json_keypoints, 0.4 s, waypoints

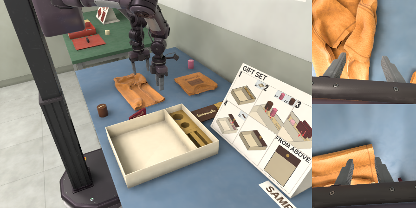R 419 -202 84, -7 0 -100, -5 -100 0, 42. L 395 14 89, 0 0 -100, 100 1 0, 70. Base. Camera 23 -1278 706, 27 80 -54, 92 -37 -9
{"right": {"points": [427.0, -202.1, 203.4, 420.5, -171.3, 83.5, 417.6, -232.9, 83.8]}, "left": {"points": [394.9, 13.4, 209.1, 440.1, 14.2, 89.2, 350.1, 13.3, 89.1]}, "base": [0.0, 0.0, 0.000]}

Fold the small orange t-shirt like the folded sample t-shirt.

{"right": {"points": [430.1, -205.3, 201.5, 421.6, -174.8, 81.7, 422.3, -236.4, 81.8]}, "left": {"points": [396.2, 8.9, 207.6, 441.2, 9.2, 87.6, 351.2, 8.8, 87.6]}, "base": [-0.1, -0.2, 0.000]}
